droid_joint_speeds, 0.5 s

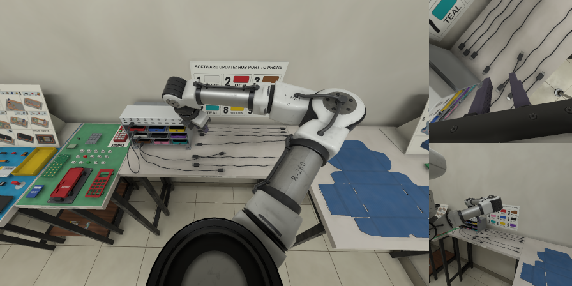R joints 48 106 -86 121 83 -92 110, 710 49 187, 34 -24 -91, -59 -80 -1, 30. Torso joints 651. Base. Head 0 49. Camera 248 0 620, 66 0 -75, 0 -100 0

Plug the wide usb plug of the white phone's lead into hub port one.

[0.01, -0.20, -0.27, -0.25, 0.00, -0.06, 0.71, 0.73, 0.000, 0.000, 0.000, 0.000, 0.00, 0.00]
